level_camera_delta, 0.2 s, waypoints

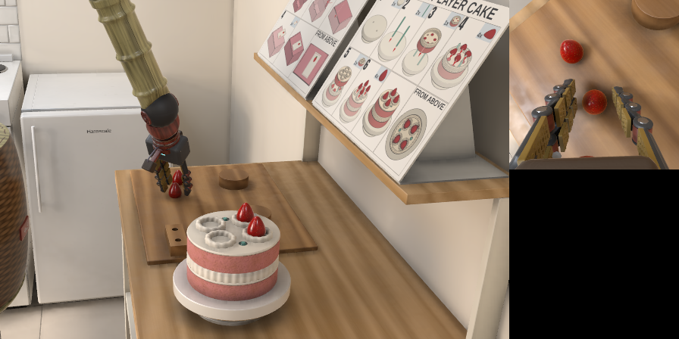R -169 686 1537, 7 87 48, 92 13 -37, 46. Base. Camera 1611, 2 38 92, 100 -4 0

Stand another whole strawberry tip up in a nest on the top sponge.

R500500500500500500482
